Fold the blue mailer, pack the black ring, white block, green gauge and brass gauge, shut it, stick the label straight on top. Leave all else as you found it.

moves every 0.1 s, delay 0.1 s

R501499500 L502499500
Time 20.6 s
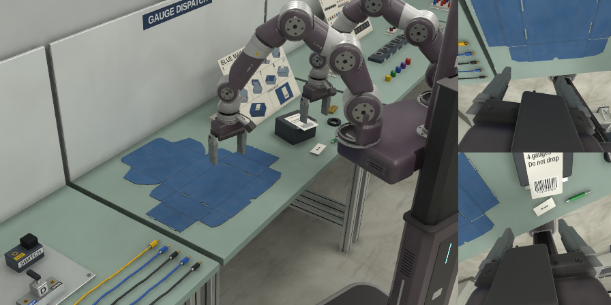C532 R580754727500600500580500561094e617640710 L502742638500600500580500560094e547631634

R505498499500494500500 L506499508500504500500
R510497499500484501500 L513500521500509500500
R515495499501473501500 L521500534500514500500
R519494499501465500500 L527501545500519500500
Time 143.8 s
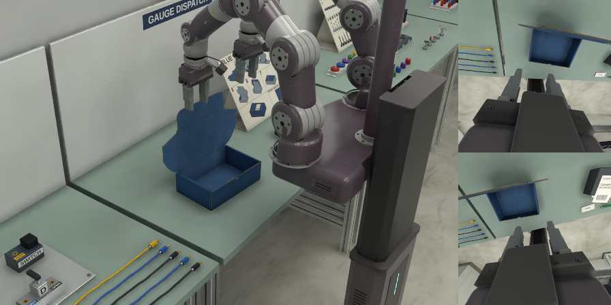C532 R516703694495600499566504575052e568603667 L478702648500600505567497574052e518608602

hold
R511507508501499500540
R521515519501499500540
R530522528501499501540
R537527533502499502500
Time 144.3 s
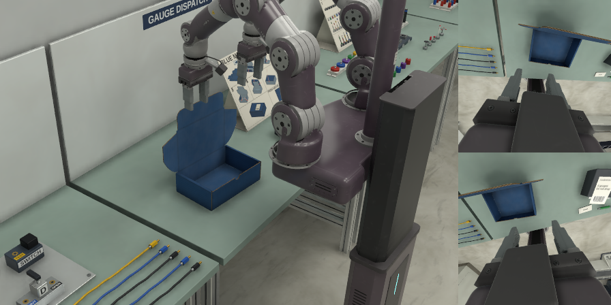C532 R522707700495600500566504575092e569605671 L478702648500600505567497574052e519608602

R539529535502499502500
R539528535502499501500
R539528535502499501500
R539529535503499501500
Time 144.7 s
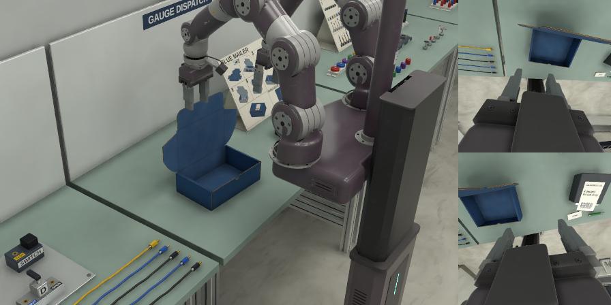C532 R539720716492600501564504577093e573610683 L478702648499600505567497574052e519608602

R540529535503499501500
R539529535503499501500
R539529535503499501500
R539529535503499500500
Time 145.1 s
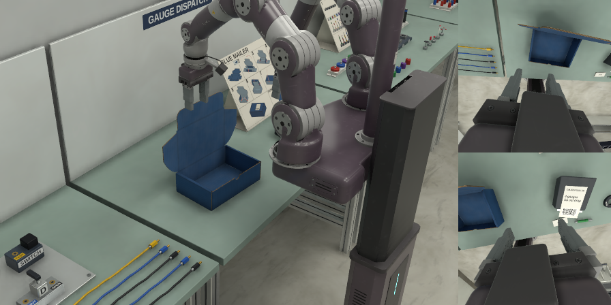C532 R553732729490599503562504578093e577616694 L478702648499600505567497574052e519608602

R539529535503499500500
R539529535503499501500
R539528535503499501500
R540528535503499501500
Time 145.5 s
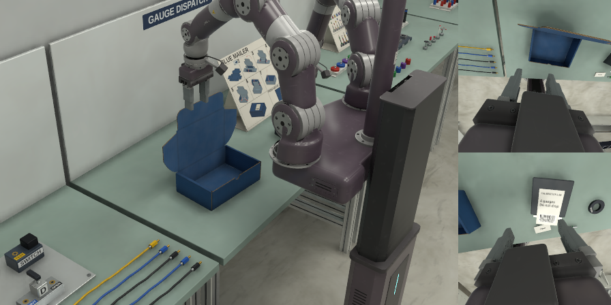C532 R570746745489599505561503579093e586628708 L478702648499600505567497574052e519608602

R539529535503499501500
R539529535
R539528536503499500500
R539528535503499501500
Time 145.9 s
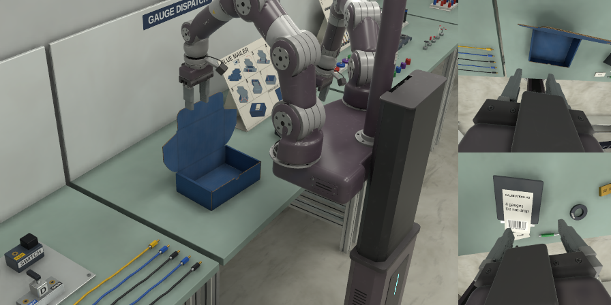C532 R590761763487599507559502581093e600648720 L478702648499600505567497574052e519608602

R539528535503499501500
R537528534504499501500
R531522528
R522515519
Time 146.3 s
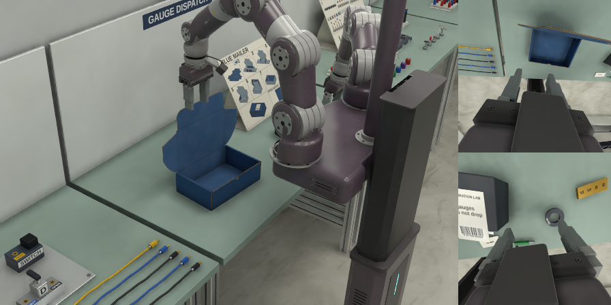C532 R606773778484598510557501582093e611668725 L478702648499600505567497574052e519608602

R511507510
hold
hold
R500498499501500500500
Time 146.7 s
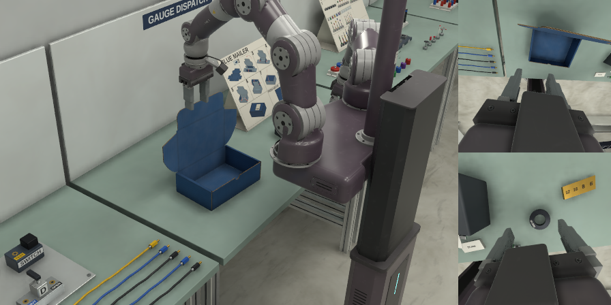C532 R610777782485598511557500582093e612672725 L478702648499600505567497574052e518608602

hold
hold
hold
hold
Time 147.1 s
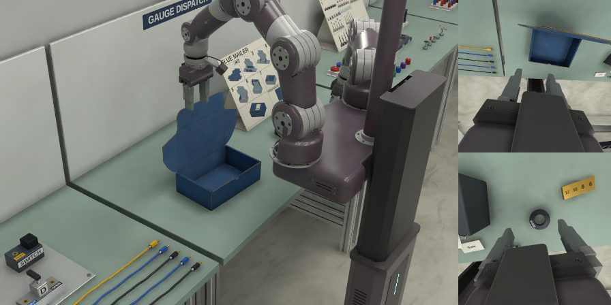C532 R610777782485598511557500582093e612672725 L478702648499600505567497574052e519608602

hold
R499498499
hold
R500498498
hold
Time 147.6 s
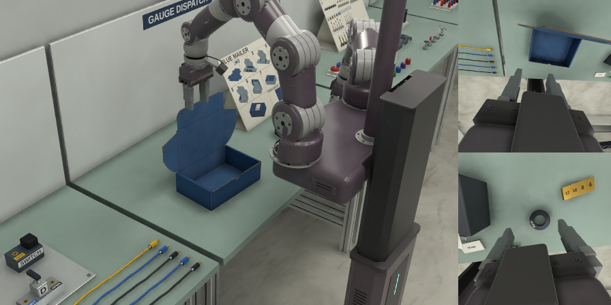C532 R610776782485598511557500582093e612672725 L478702648499600505567497574052e518608602

hold
R503505501500500500487
R506513504
R505521505
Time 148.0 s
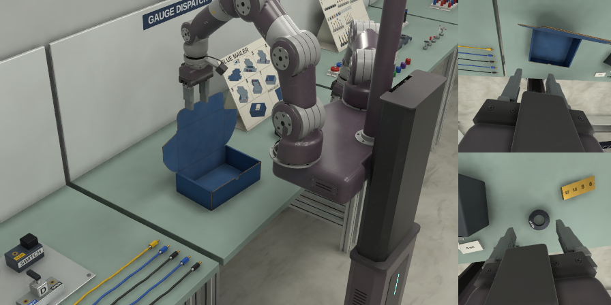C532 R611778783485598511557500582080e612674725 L478702648499600505567497574052e519608602

R503525505
R501522503
R499516501
R498510500
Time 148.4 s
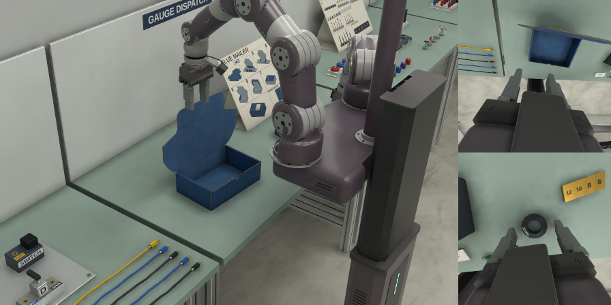C532 R612789785485598511557500582080e613691724 L478702649499600505567497574052e518608602

R498505499
R499502499
hold
hold
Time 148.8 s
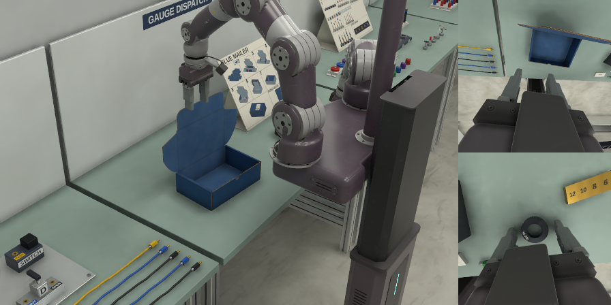C532 R611791785485598511557500582080e612693723 L478702648499600505567497574052e519608602

R500498498501500500460
R500498498500500500460
R500498498500500500460
R500498498500500500490
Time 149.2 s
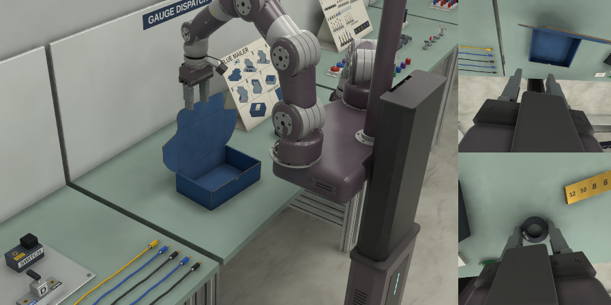C532 R611791785485598511557500582054e612693723 L478702648499600505567497574052e518608602

R500498499500500500490
R500498499500500500490
hold
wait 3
R500484498
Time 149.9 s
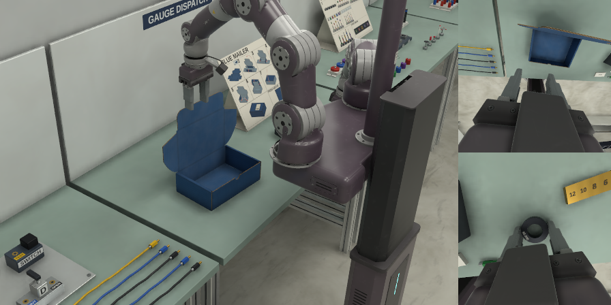C532 R611791785485598511557500582054e612693723 L478702648499600505567497574052e519608602

R499468497
R491458487
R482457474500500500500
R474462463500501501500
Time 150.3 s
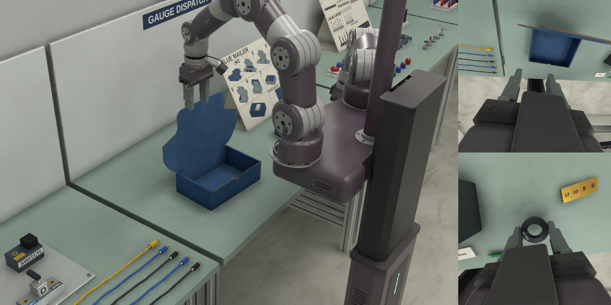C532 R608778782485598512558498582054e610669725 L478702649499600505567497574052e518608602

R469470457499501501500
R468475455
R467478455499501501500
R467479454
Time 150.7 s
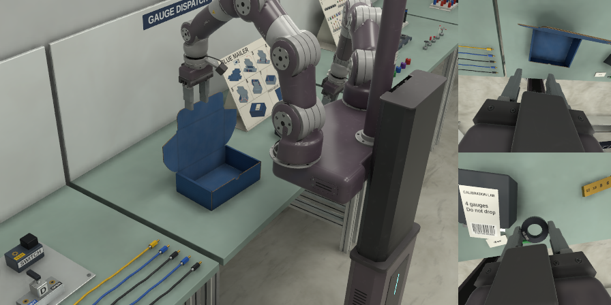C532 R595766764485598513559498581054e602648718 L478702648499600505567497574052e518608602

R467478454
R467478454499501501500
R467478454
R466480454499501501500
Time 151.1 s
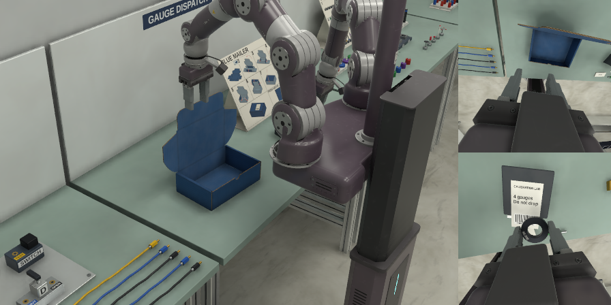C532 R581757745485598514561498579054e593635706 L478702648499600505567497574052e519608602

R464483455
R460488457
R457493460500501501500
R454498463
